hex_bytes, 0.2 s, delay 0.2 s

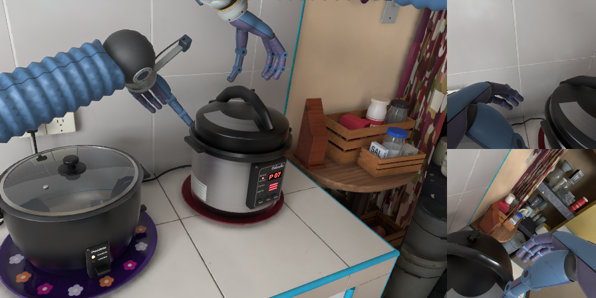R 78 234 821, 4 100 4, 93 -6 37, 74, tips 15 -3 142, 23 86 142, 6 86 142, -10 101 137. L -87 313 751, 51 78 36, 60 -2 -80, 116, tips 15 24 140, 23 -108 142, 6 -108 142, -11 -108 138. Camera 1565, 4 47 88, 100 -8 0

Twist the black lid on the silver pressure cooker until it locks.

done
